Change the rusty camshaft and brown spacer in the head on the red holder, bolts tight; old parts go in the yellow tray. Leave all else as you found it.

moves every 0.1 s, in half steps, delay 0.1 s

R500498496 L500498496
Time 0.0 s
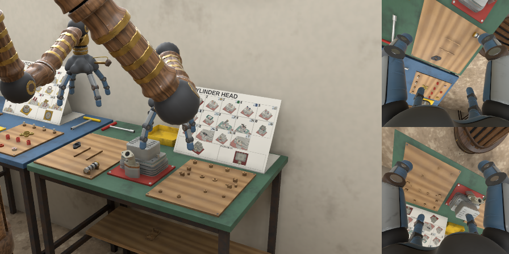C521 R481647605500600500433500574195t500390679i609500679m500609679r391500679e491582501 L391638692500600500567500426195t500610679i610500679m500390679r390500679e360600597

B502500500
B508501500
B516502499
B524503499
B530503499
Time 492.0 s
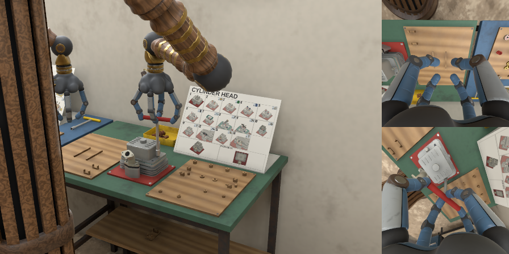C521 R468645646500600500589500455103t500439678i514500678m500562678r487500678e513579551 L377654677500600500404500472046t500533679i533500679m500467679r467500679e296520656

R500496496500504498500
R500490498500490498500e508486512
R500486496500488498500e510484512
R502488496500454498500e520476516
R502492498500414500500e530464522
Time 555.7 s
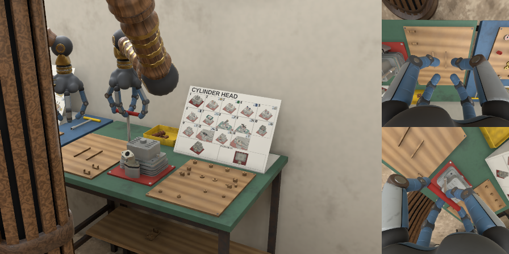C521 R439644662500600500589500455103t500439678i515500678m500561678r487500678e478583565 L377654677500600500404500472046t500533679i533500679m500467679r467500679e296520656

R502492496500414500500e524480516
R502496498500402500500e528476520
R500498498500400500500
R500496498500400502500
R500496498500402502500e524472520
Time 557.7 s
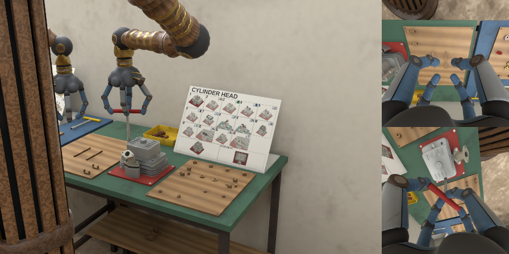C521 R438643663500600500401500488103t500439678i515500678m500561678r487500678e502557580 L377654677500600500404500472046t500533679i533500679m500467679r467500679e296520656

R498498494500402500500
R500496496500404500500e502470518
R500496496500406500500
R500496496500406500500
R500498494500406500500e500474514
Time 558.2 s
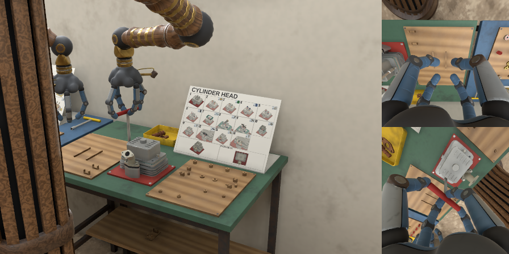C521 R438643662500600500451500413103t500439678i515500678m500561678r487500678e504550584 L377654677500600500404500472046t500533679i533500679m500467679r467500679e296520656

R502496496500406500500
R500498496500430500500
R500500496500470502500
R500504496
R502508498
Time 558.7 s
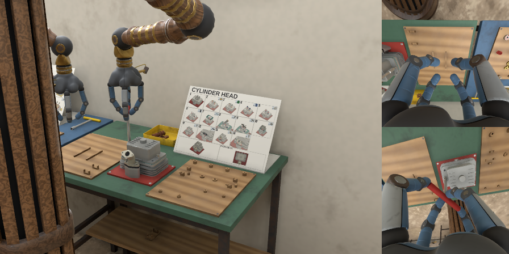C521 R438644662500600500508500400103t500439678i515500678m500561678r487500678e505547585 L377654677500600500404500472046t500533679i533500679m500467679r467500679e296520656

R500506498i466499474m500458485
hold
hold
R500498496502508500500
R500498496502542500500e492506502
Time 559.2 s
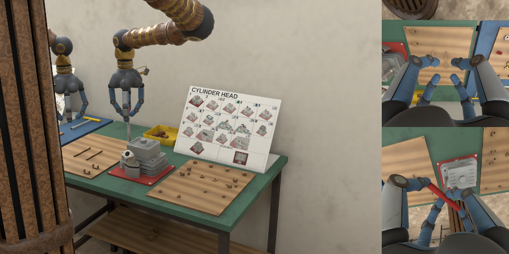C521 R438645662499600500507500400103t500439678i515499678m500561678r487500678e504548585 L377654677500600500404500472046t500533679i533500679m500467679r467500679e296520656

R498498496500580500500
R498496498500596500500
R500498498500596500500e486522494
R500498496500596500500
R500498496500598500500
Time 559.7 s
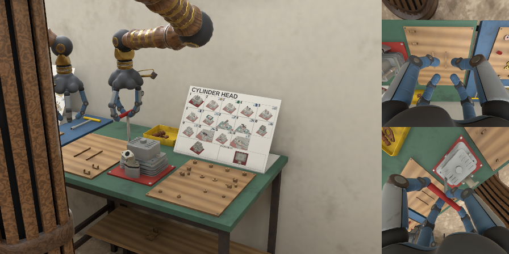C521 R438645663499600500434500425103t500439678i515499678m500561678r487500678e503554582 L377654677500600500404500472046t500533679i533500679m500467679r467500679e296520656

R500498496500598500500e484520496
R498498498498598500500
R500498498498596500500
R500498496500596500500
R500498496502598500500e486524490
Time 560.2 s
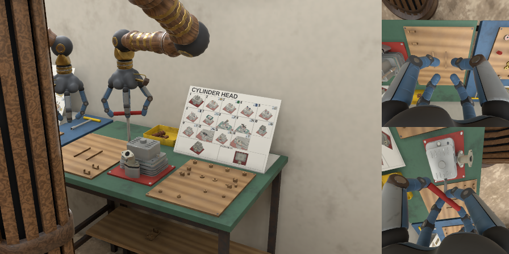C521 R439645663500600500400500509103t500439678i515499678m500561678r487500678e500561578 L377654677500600500404500472046t500533679i533500679m500467679r467500679e296520656

R500498496500598502500
R500498498500598502500
R500498496500596500500
R500498496502596500500e482520490
R500498496502598500500
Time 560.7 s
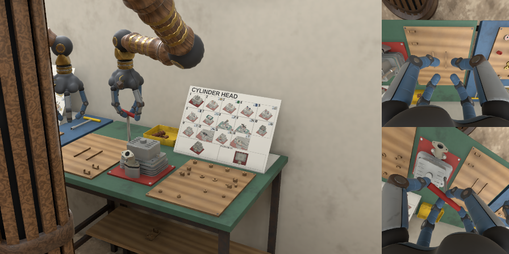C521 R439645663500600500449500586103t500439678i515499678m500561678r487500678e495568575 L377654677500600500404500472046t500533679i533500679m500467679r467500679e296520656

R502498496500598500500
R502498496500596500500
R500498496502596500500e480520490
R500498494502590500500
R500496496
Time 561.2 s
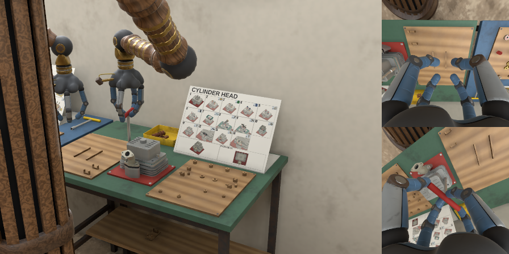C521 R439645662500600500539500592103t500439678i515499678m500561678r487500678e490575570 L377654676500600500404500472046t500533679i533500679m500467679r467500679e296520656

R500494496500502500500
R500488498500490500500
R500484498500488500500
R500488496500460500500
R500494496500426500500e516474518
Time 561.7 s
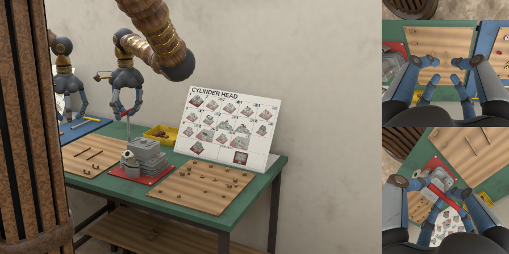C521 R439644662500600500541500591103t500439678i515499678m500561678r487500678e491574571 L377654677500600500404500472046t500533679i533500679m500467679r467500679e296520656

R500496498500410500500
R500496500500408500500
R500496498500410500500
R500496496500410500500e516470520
R498496496500410502500
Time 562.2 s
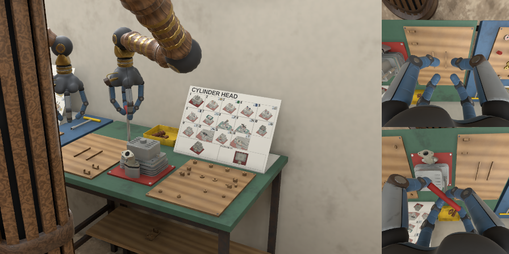C521 R439643663500600500458500591103t500439678i515499678m500561678r487500678e497567575 L377654677500600500404500472046t500533679i533500679m500467679r467500679e296520656

R498496498500408502500
R498496498500408500500e508468520
R500496496500410500500
R500496496500410500500
R500498496500416500500
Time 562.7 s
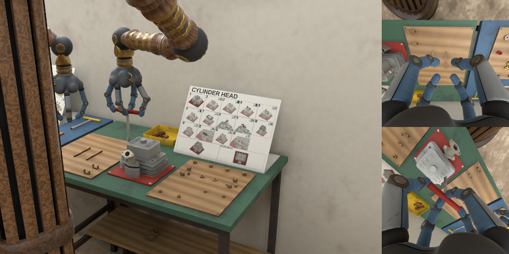C521 R438643663500600500403500525103t500439678i515499678m500561678r487500678e500560579 L377654677500600500404500472046t500533679i533500679m500467679r467500679e296520656

R500500496500448500500e500482512
R500502496
R500506496
R498508496
hold
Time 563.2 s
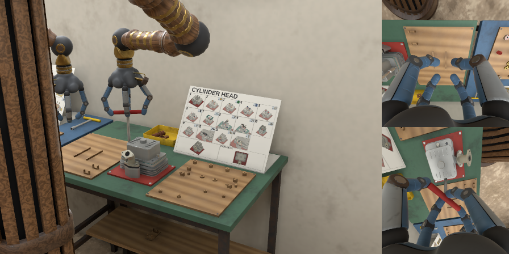C521 R438645663500600500400500494103t500439678i515499678m500561678r487500678e501559580 L377654676500600500404500472046t500533679i533500679m500467679r467500679e296520656

hold
R500498496
hold
R500498496500506502500
R500498498500542502500
R500498498500582502500e486518492
